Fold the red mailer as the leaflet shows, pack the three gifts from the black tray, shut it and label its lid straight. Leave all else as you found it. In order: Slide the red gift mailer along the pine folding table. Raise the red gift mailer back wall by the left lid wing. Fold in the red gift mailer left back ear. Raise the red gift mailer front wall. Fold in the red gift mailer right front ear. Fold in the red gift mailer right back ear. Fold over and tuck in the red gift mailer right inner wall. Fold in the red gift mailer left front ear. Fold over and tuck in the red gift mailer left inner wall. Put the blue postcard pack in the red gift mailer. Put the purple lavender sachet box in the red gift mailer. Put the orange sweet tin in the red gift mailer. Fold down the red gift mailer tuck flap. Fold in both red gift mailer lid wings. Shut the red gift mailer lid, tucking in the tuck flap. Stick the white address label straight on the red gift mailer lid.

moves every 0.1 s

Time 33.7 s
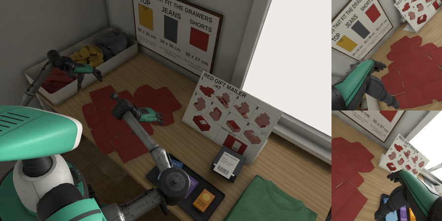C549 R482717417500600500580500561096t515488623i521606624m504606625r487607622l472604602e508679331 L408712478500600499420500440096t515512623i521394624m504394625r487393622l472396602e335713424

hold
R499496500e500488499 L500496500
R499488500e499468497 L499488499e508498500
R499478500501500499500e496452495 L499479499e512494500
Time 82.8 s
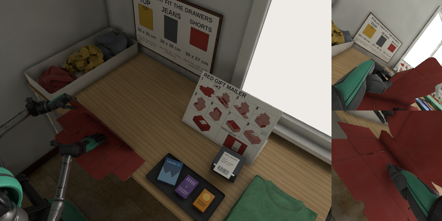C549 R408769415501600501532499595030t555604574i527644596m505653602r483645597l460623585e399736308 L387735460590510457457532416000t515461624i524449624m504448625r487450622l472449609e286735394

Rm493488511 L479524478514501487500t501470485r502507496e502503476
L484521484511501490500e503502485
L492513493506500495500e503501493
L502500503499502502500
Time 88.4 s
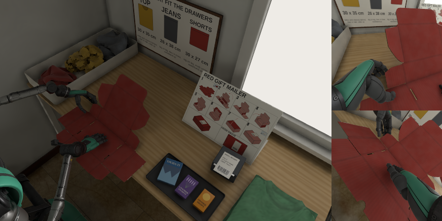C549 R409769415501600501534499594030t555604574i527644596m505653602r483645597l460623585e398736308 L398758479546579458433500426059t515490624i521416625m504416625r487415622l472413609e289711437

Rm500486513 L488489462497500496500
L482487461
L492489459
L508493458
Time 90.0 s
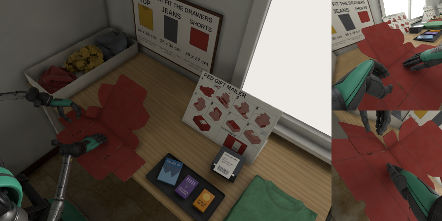C549 R409769415501600501534499594030t555604574i527644596m504653602r483645597l460623585e398736308 L384749453532589468411517458030t515474624i521429626m504429625r488427622l472425610e266701436

L504488503510515502500
L504488503510515501500
L505487503510516501500
L506488503510516502500
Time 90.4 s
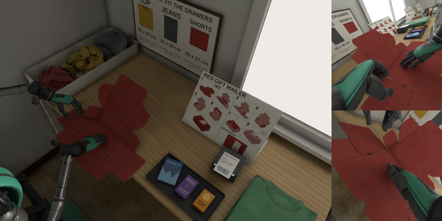C549 R409769415501600501534499594030t555604574i527644596m504653602r483645597l460623585e398736308 L385744455524594476404520482036t515479624i521428626m504428626r488427622l472425610e270700438

L506490504510515502500
L507492504510516502500
L508493505507517502500
Rm500485514 L509493506505517502500
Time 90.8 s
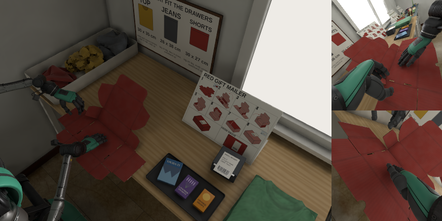C549 R409769415501600501534499594030t555604574i527644596m504653602r483645597l460623585e398736308 L388741457516597483402517507036t515479624i521428626m504428626r488427622l472425610e277701441

L510495507503518502500
L511496507501518503500
L512497507501518503500
L513498507501518503500
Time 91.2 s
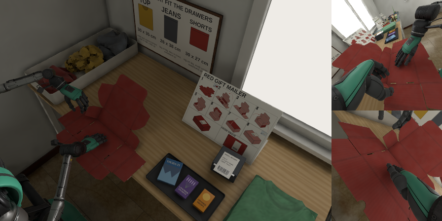C549 R409769415501600501534499594030t555604574i527644596m504653602r483645597l460623585e398736308 L392739459508598482406514532036t515479624i521428626m504428626r488427622l472425610e289702444

L514499507502519503500
L514499507502519503500
L513499507501518503500
L513499507501518503500
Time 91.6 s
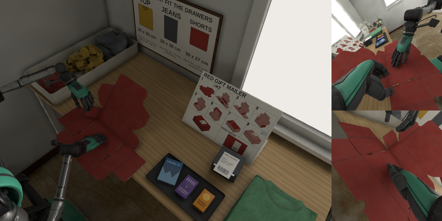C549 R409769415501600501534499594030t555604574i527644596m504653602r483645597l460623585e398736308 L397739462499598482418510556036t515479624i521428626m504428626r488427622l472425610e305700446

L514498507502518503500
L513498506502517503500
L508499504501511502500
hold
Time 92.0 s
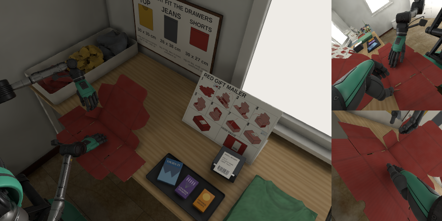C549 R409769415501600501534499594030t555604574i527644596m505653602r483645597l460623585e398736308 L401738464493599484430506572036t515479624i521428626m504428626r488427622l472425610e321694446

L500500501
hold
L500503501t500497500i500504500m500503500r500503500l500502500
L499516503501500499500t501496500i500503500m500501500r500506500l500506500
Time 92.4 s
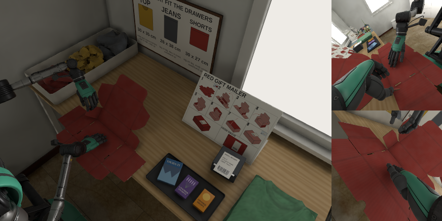C549 R409769415501600501534499594030t555604574i527644596m504653602r483645597l460623585e398736308 L400739465493599485430506571033t515477624i521430626m504429626r488429622l472426610e321694446

L498529505t501487497i500508498m500504498r500505500
L498531504t500497500i500503500m500503500l500502500
L499524502t500492498i500506499m500503499l500501500
L500519501t500504502i500499501m500500501
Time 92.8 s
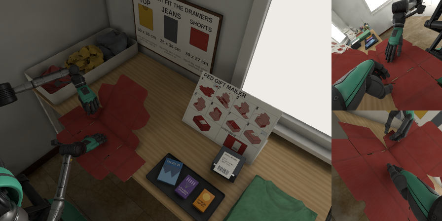C549 R409769415501600501534499594030t555604574i527644596m504653602r483645597l460623585e398736308 L400750466494599485430506572020t515469623i521436625m504433625r488433622l472430610e322697444

Rm500486514 L501518500t500497500i500502500m500501500
L501512500t500504501i500497500
Li500498500
Rm500487513
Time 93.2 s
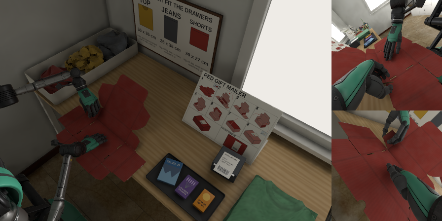C549 R409769415501600501534499594030t555604574i527644596m504654602r483645597l460623585e398736308 L400754466494599486430506572024t515472624i521434625m504433625r488433622l472431610e324698443

Lt500498500i500502500m500502500r500503500l500504500
Rm500487512 Lt500496500i500505500m500504500r500505500l500506500
Lm500504500r500505500l500506500
Lt500497500i500505500m500505500r500505500l501507499
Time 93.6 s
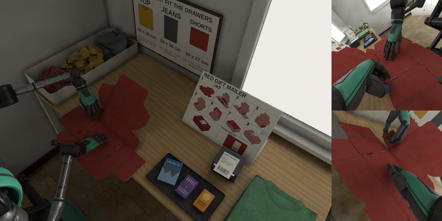C549 R409769415501600501534499594030t555604574i527644596m504654602r483645597l460623585e398736308 L400754466494599486430506572016t515469624i521438625m504437625r488438622l472437610e324698443

Rm500485513 Lt500497500i500505500m500504500r500505500l501507500
Lt500497500i500505500m500505500r500505500l500506500
Lt500501500i500505500m500505500r500505500l500500499
Rm500485514 Li500505500m500505500r500501500l500499499
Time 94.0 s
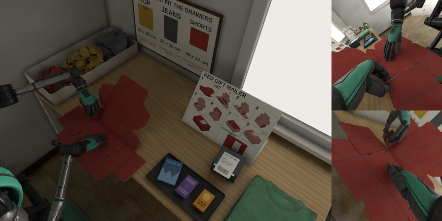C549 R409769415501600501534499594030t555604574i527644596m505653602r483645597l460623585e398736308 L400754466494599486431506572011t515469625i521444626m504443625r487442622l472440609e324698443

Rm500484514 Li500505500m500505500
Li500505500m500505500
Rm500484515 Lt500494499i500503499m500501500r500502499
Rm500484515 Lt502482495i500508496m500502498r500503499l500501500
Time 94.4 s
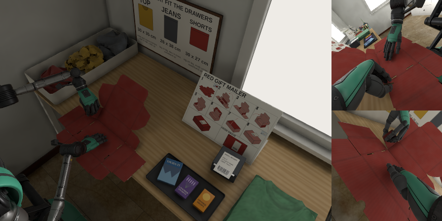C549 R409769415501600501534499594030t555604574i527644596m505653602r483645597l460623585e398736309 L400754466494599486431506572005t515468624i521450625m504447625r487442622l472439609e324698443

Lt503472489i499512493m501505496r501505498
Rm500485514 Lt504472488i499511494m501508495r501506498l501502500
L500501500501500500500i499512495m501511495r501507497l501503499
Rm499485514 L501503493506498497500t503475489i499512494e477507504
